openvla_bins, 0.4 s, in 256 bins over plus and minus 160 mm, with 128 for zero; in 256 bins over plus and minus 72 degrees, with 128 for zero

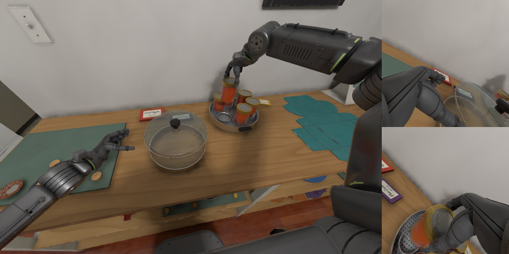R 180 -204 567, 0 71 71, -28 -68 68, 68, tips 12 1 105, 20 83 106, 5 81 105, -8 36 47, -18 35 42. L -236 46 485, 82 -14 55, 51 61 -61, 81, tips 13 11 103, 18 -89 104, 3 -90 105, -11 -90 103, -24 -88 86. Base. Head -11 45. Camera 1276, 0 -70 -71

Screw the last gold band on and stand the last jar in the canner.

127 128 127 128 128 128 168 128 128 128 128 128 128 128 128 128 128 128 128 128 128 128 127 129 128 128 128 128 255 128 128 128 128 128 128 128 128 128 128 128 128 128 128 128 128 125 128 128 128
